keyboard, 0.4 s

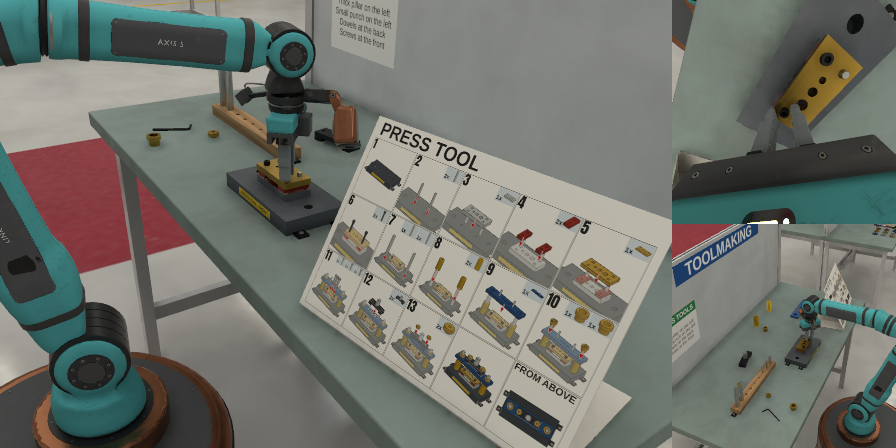R -79 464 1054, 0 100 0, 15 0 99, 20. Base. Camera 1418, 1 48 88, 100 -3 0

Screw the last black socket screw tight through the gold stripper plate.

> x20
